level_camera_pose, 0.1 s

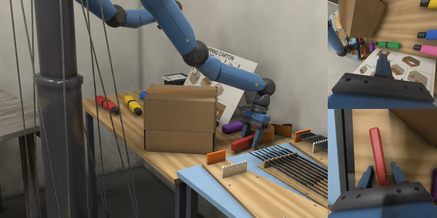R 331 801 1830, -26 94 -21, -64 0 77, 50. L 88 543 2248, 19 79 -59, -24 62 75, 0. Base. Camera 821, 0 34 94, 100 0 0
R583700707474594479436500577050 L522636812519579441476562575000 B500500500

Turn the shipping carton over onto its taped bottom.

R583698708
